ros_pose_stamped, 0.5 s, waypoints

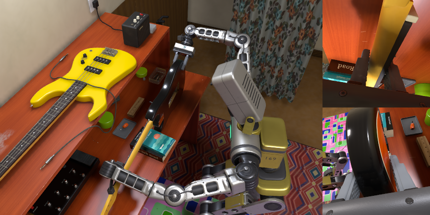R 396 -410 269, 25 78 -57, 96 -28 2, 44. L 588 172 79, -11 -47 -88, 96 -27 3, 22. Base. Camera 263 916 1368, 12 -67 -73, -99 -15 -3
right_pose: {position: {x: 0.3957, y: -0.4102, z: 0.2691}, orientation: {x: -0.707, y: -0.534, z: -0.377, w: 0.269}}
right_gripper: {position: 0.0441}
left_pose: {position: {x: 0.5881, y: 0.1724, z: 0.0789}, orientation: {x: 0.775, y: 0.581, z: -0.188, w: 0.159}}
left_gripper: {position: 0.0223}
base: {forward: 0.0000, left: 0.0000, turn_left: 0.000}

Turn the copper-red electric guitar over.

right_pose: {position: {x: 0.4080, y: -0.4158, z: 0.2701}, orientation: {x: -0.708, y: -0.539, z: -0.363, w: 0.278}}
right_gripper: {position: 0.0339}
left_pose: {position: {x: 0.5859, y: 0.1725, z: 0.0775}, orientation: {x: 0.769, y: 0.590, z: -0.195, w: 0.151}}
left_gripper: {position: 0.0000}
base: {forward: -0.0002, left: 0.0000, turn_left: 0.000}
